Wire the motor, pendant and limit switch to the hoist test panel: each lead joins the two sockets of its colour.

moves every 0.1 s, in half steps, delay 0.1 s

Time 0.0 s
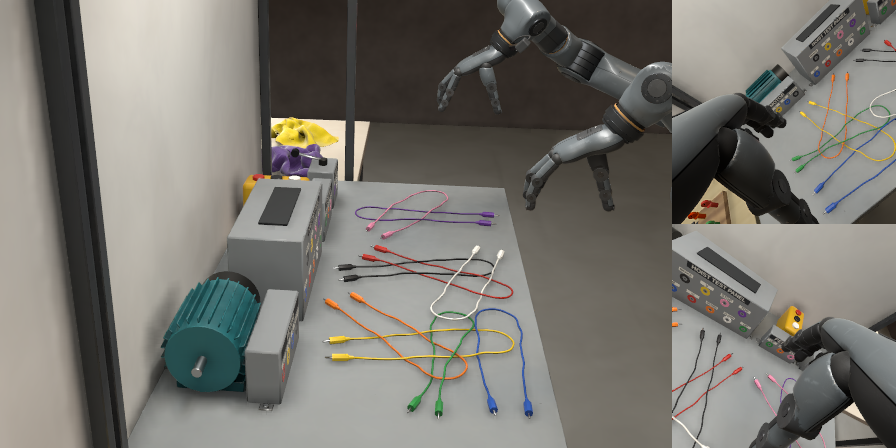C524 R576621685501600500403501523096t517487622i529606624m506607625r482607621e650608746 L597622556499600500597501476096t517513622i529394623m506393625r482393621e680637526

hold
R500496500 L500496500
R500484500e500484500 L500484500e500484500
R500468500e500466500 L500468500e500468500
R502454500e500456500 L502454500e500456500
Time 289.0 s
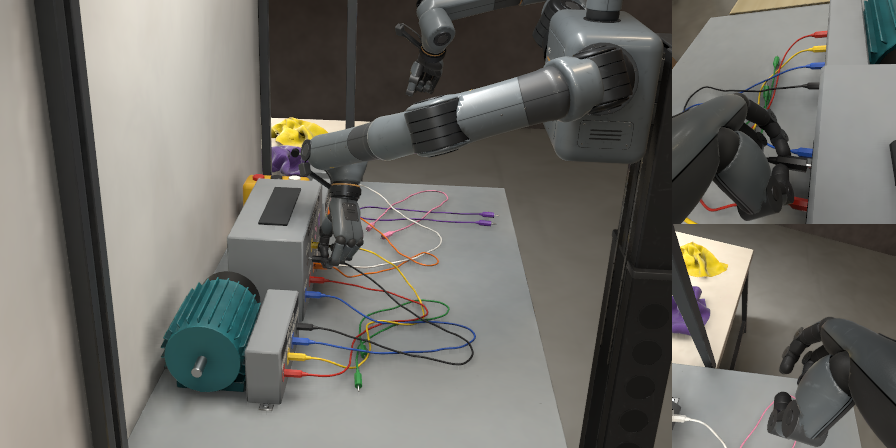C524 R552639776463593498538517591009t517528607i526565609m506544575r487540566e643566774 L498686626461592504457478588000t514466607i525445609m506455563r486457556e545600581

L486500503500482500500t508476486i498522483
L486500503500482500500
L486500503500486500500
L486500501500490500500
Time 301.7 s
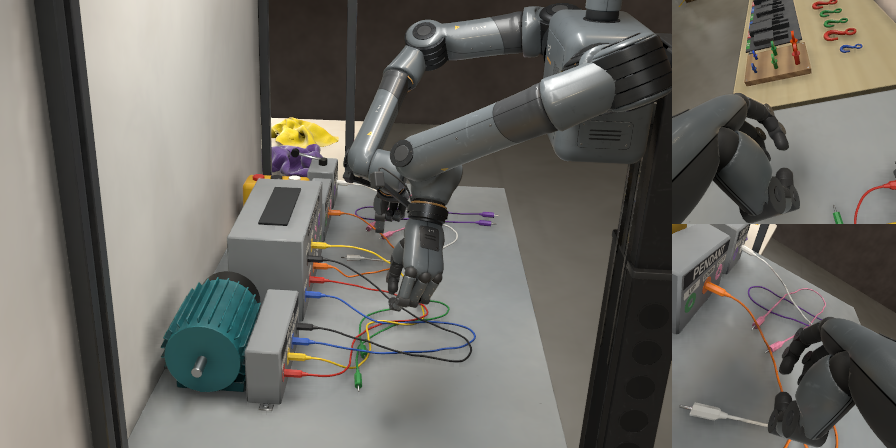C524 R531690684489599509531495595009t517528607i526564609m506544575r487540566e554593720 L527661542464593510481483597009t517472607i526435609m506456575r487460567e604564527

R500428500
R500460502
R500488500
hold
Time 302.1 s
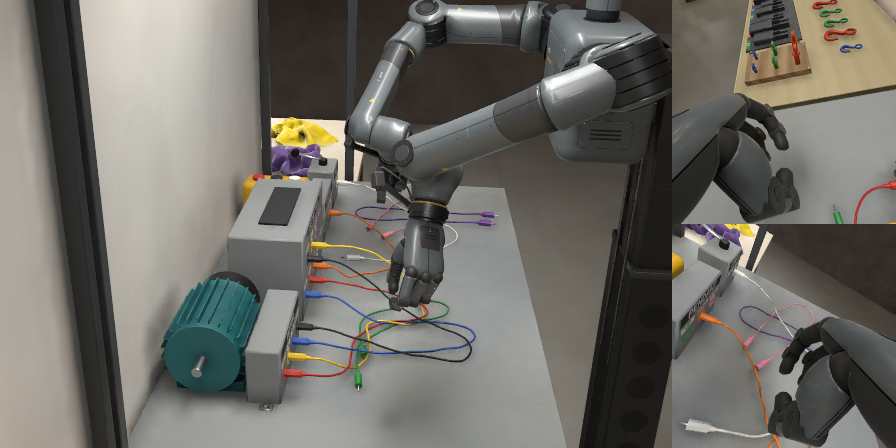C524 R531674685489599509531495595009t517528607i526564609m506544575r487540566e555583724 L527660542464593510481483597009t517472607i526435609m506456575r487460567e604564527

hold
R500502500 L500502500
R500510500e500506498 L500510500e500508500
R500524502e500520498 L502524500e500524500
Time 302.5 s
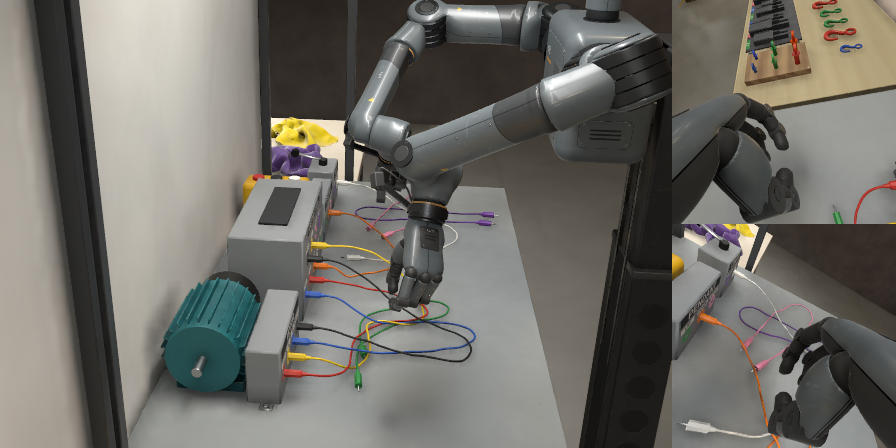C524 R531674685489599509531495595009t517528607i526564609m506544575r487540566e555583724 L527661542464593509481483597009t517472607i526435609m506456575r487460567e604564527

R500538500e500536500 L500536500e500536500
R500550500e500546498 L498548500e496542500
R500550500e500548498 L498552500e494544501
R500546500e500544500 L500546500e498544500
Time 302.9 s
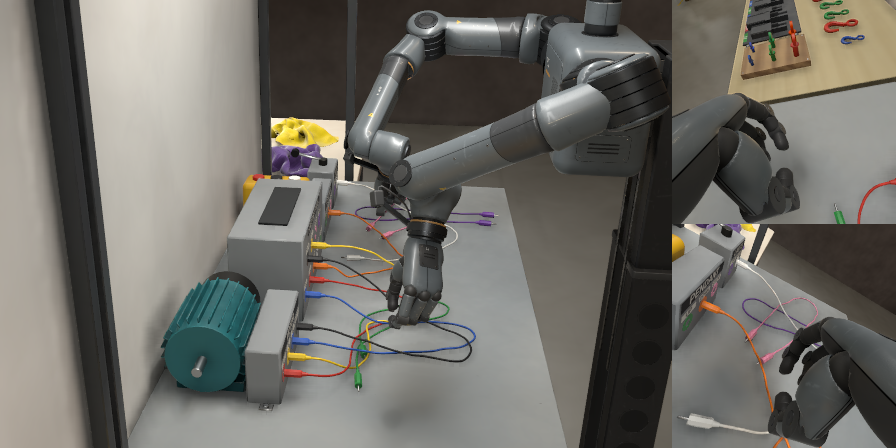C524 R531684685489599509531495595009t517528607i526564609m506544575r487540566e554590724 L527670542464593510481482597009t517472607i526435609m506456575r487460567e603571527

R500540500e500542500 L502540500e502542500
R500538500e500540500 L502538500e502540500
R500540500e500540500 L500538500e500540500
R500534500e500536502 L500534500e504538500
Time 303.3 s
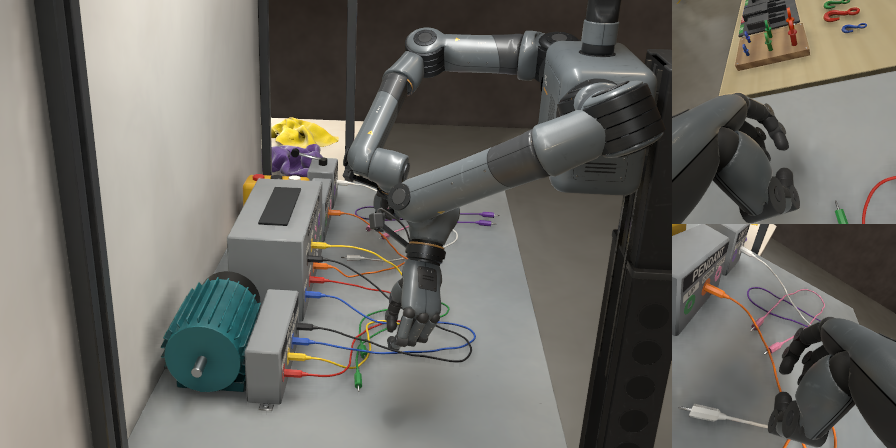C524 R531693685489599509531495595009t517528607i526564609m506544575r487540566e554600724 L527679542464593510481483597009t517472607i526435609m506456575r487460567e603581527

R500520500e500526504 L500520500e508530499
hold
hold
hold
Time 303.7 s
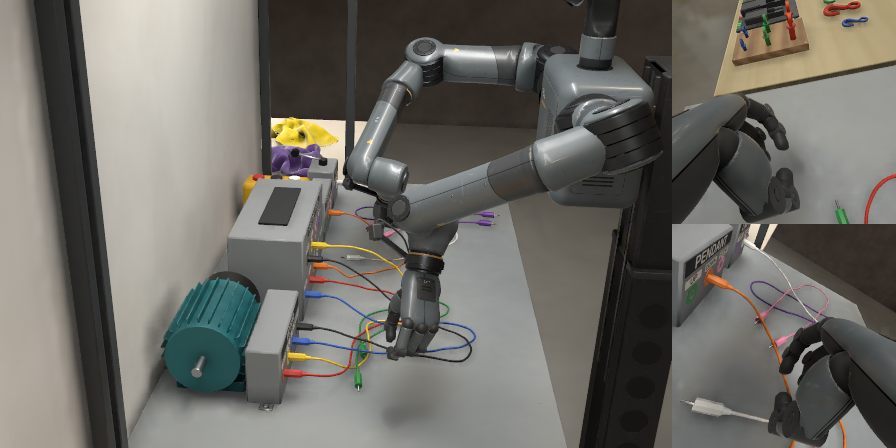C524 R531696685489599509531495595009t517528607i526564609m506544575r487540566e555605724 L527683542464593509481483597009t517472607i526435609m506456575r487460567e604587527

hold
hold
R490508497499510514500
R481514492497520528500
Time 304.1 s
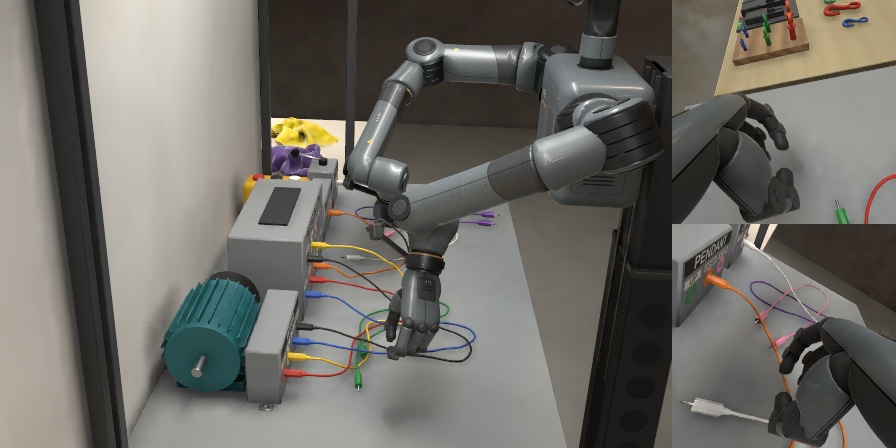C524 R530697685488599509532495595009t517528607i526564609m506544575r487540566e555605724 L527683542464593509481483597009t517472607i526435609m506456575r487460567e604587527

R477516490497524536500
R477514488499522534500
R477514488500514524500
R477512490501508510500
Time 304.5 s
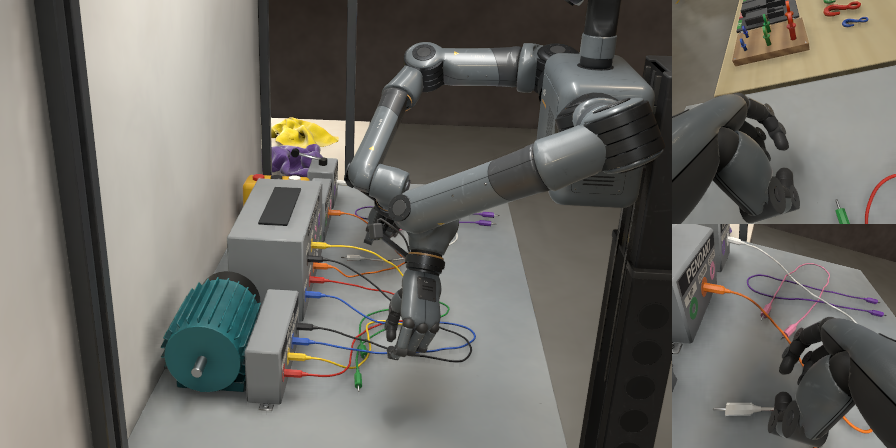C524 R524700682464593512547507588009t517528607i526564609m506544575r487540566e554608720 L527683542464593509481483597009t517472607i526435609m506456575r487460567e604587527

R487508493500502502500
hold
R500500500
hold
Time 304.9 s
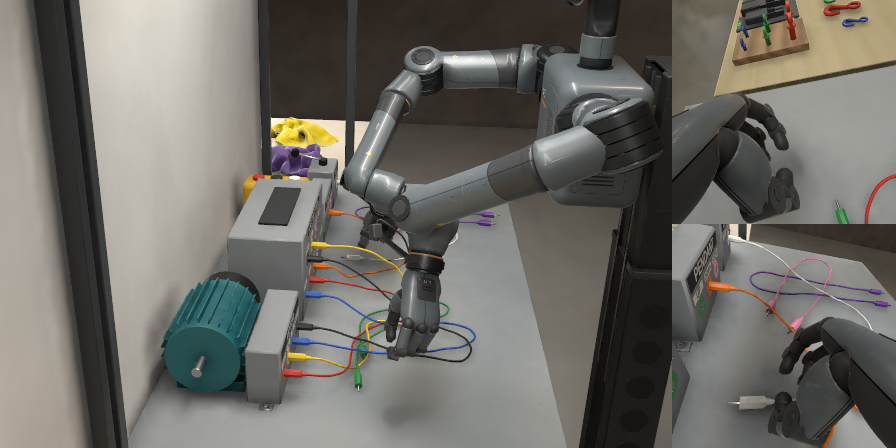C524 R522701681464592512548507587009t517528607i526564609m506544575r487540566e553609719 L527683542464593510481483597009t517472607i526435609m506456575r487460567e604587527

R498504500
R486524501
R474544500500502500500
R478548500
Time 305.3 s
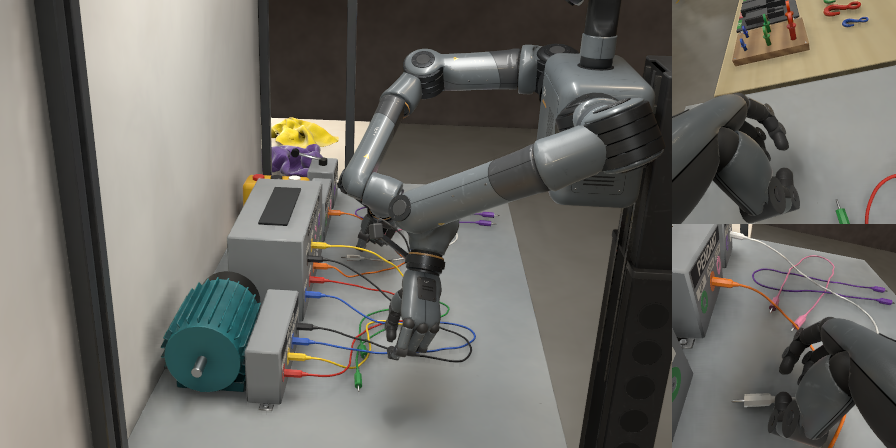C524 R520705681464592512548507587009t517528607i526564609m506544575r487540566e553611718 L527683542463593510481483597009t517472607i526435609m506456575r487460567e604587527

R488542501
R496530502
R500518502
R502508500
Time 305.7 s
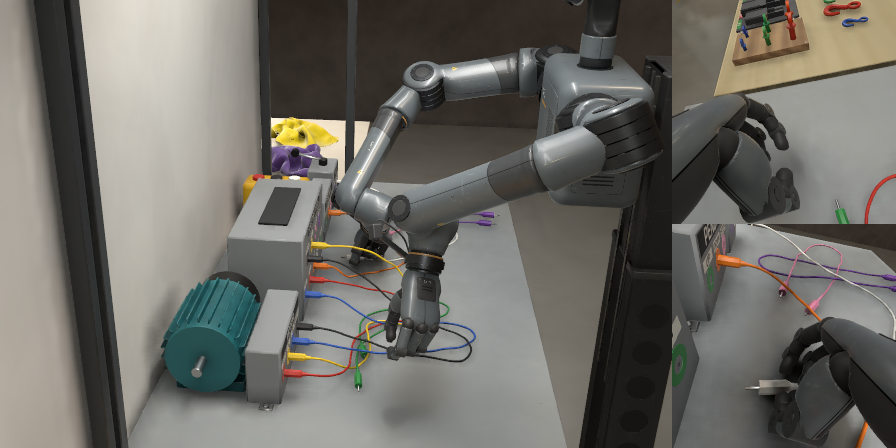C524 R517712681464592513549507587009t517528607i526564609m506544575r487540566e554617715 L527683542464593510481483597009t517472607i526435609m506456575r487460567e604587527

Rt500500501
hold
hold
Rt500502501i500498501
Rt500504501i500496501
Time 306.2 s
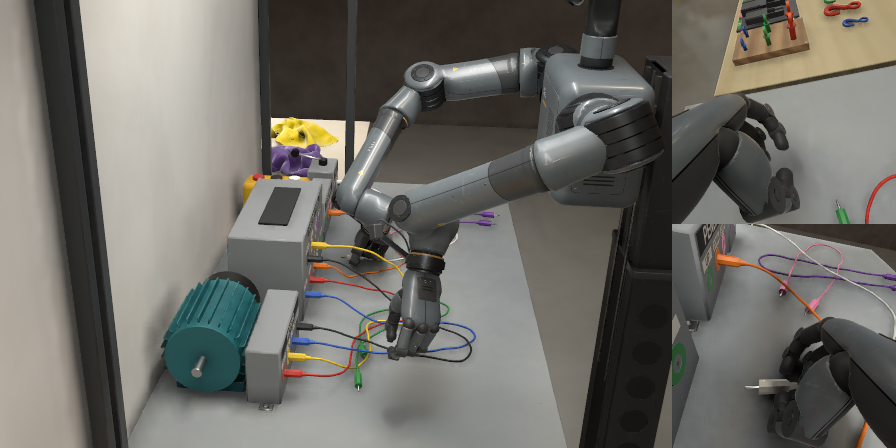C524 R518712681464592513549507587009t518528607i526564608m506544575r487540566e554617714 L527683542463593510481483597009t517472607i526435609m506456575r487460567e604587527

hold
Ri499495500
Ri499495500
hold
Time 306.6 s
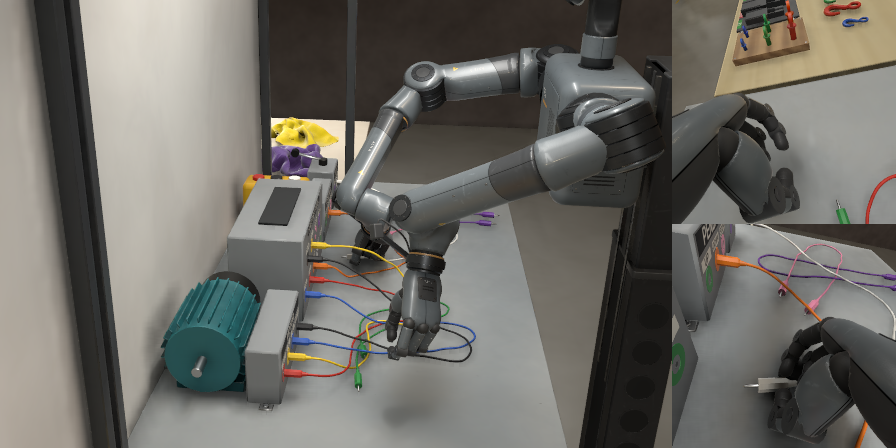C524 R518712681464592513549507587004t518531607i525561609m506544575r487540566e554617714 L527683542463593510481483597009t517472607i526435609m506456575r487460567e604587527

Rt500501499i500497498
Rt501510495i499489493m500500498r500500498
Rt502519490i499482487m500500497r500500497
Rt503523488i499480486
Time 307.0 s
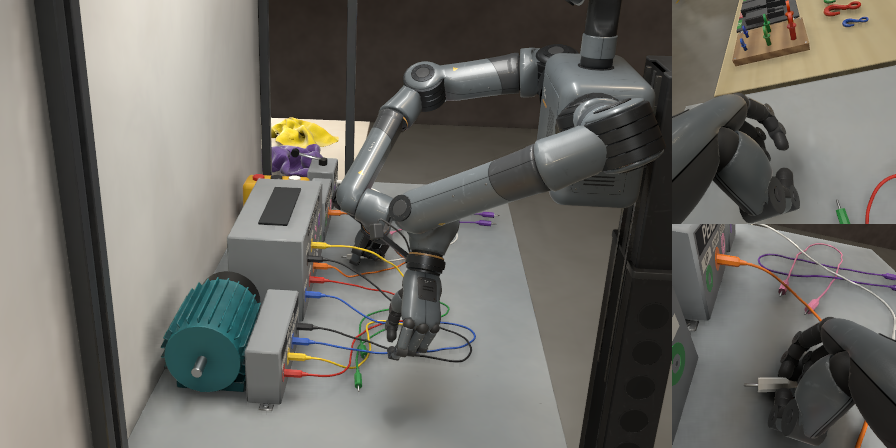C524 R518713681464592512549508587002t519532606i525557607m506544574r487540566e554617714 L527683542463593510481483597009t517472607i526435609m506456575r487460567e604587527

Ri499481488m500500497r500500497
Rm500500497r500500497
Rt504522489m500500497 L500500502
R502504500500500500500i498480487m500500497r500500497
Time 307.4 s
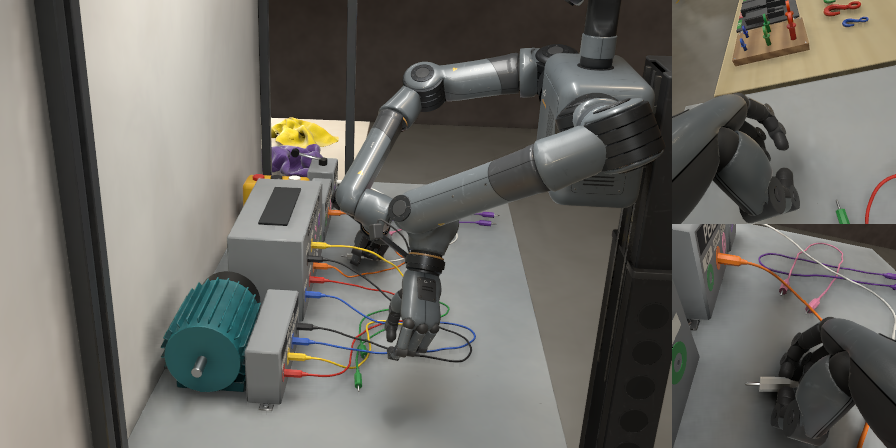C524 R517713681464592512549508587000t517534605i525555607m506544570r487540562e554617714 L527683542463593510481483597009t517472607i526435609m506456575r487460567e604587527

hold
R502502500t504523488m500500497r500501497
R502488500
R504468498498500500500
